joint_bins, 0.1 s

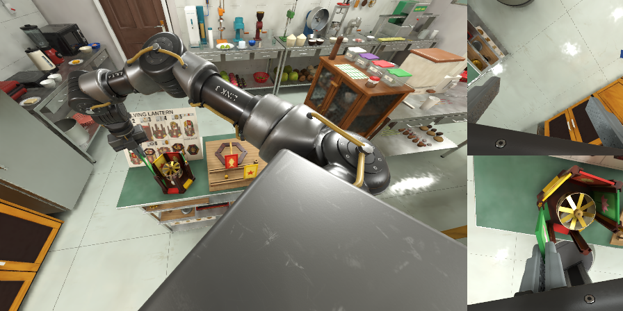R joints 101 3 -119 59 -71 24 -15, 640 -117 261, 0 0 -100, -31 -95 0, 3. L joints -31 140 37 100 -76 40 134, 483 409 498, 0 0 -100, 0 100 0, 110. Torso joints 917. Base. Head -49 51. Camera 100 -57 747, 41 -48 -78, -76 -65 0

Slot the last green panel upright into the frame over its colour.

127 128 128 129 129 127 128 0 128 128 128 128 128 128 128 255 128 128 128 128 128 128
